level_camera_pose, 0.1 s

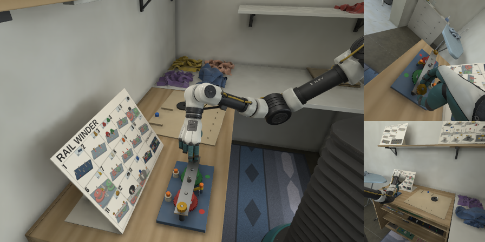R 48 565 646, -1 100 0, -18 0 -98, 28, tips 15 26 124, 24 68 125, 6 68 125, -10 40 65, -21 39 59. Base. Camera 642, 0 54 84, 100 0 0
R512641412499600500482500402028t500500500i500500500m500500500r500500500l500500500 B500500500

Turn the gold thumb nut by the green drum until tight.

R512641412500600500498500400017t500503500i500495500m500496500r500500501l500500501
